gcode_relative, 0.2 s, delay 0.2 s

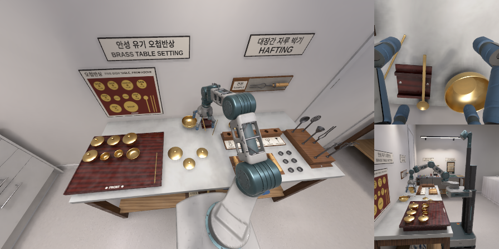R 669 -26 120, 6 1 -100, 65 76 5, 145, tips 0 -82 158, 82 0 157, 0 82 157, -83 0 158. Base. Camera 20 155 781, 69 -6 -72, -9 -100 0

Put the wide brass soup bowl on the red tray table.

G91 G1 X31.1 Y31.5 Z-13.5 A-0.4 B1.4 C2.2 S144.7
